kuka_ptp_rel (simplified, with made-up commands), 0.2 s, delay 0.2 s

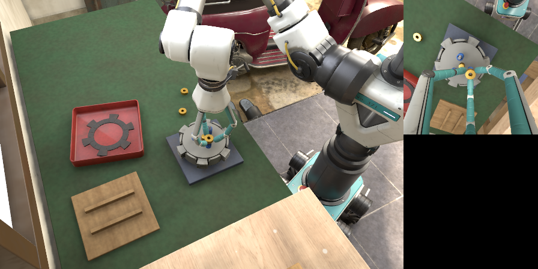R joints 12 132 13 120 -51 74 145, 447 -272 104, 0 0 -100, 40 92 0, 22, tips 0 -18 199, 15 8 199, -15 8 199. Torso joints 135. Camera 817 47 787, -43 -40 -81, -70 72 2

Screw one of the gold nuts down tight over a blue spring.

PTP_REL {A1 -2.53, A2 -2.64, A3 4.22, A4 -0.32, A5 -1.88, A6 2.74, A7 -23.35}
GRIP(29.8)
SET_thumb({thumb_x 0.0, thumb_y -3.3, thumb_z 0.0})
SET_index({index_x 2.9, index_y 1.8, index_z 0.1})
SET_middle({middle_x -3.4, middle_y 1.1, middle_z 0.0})
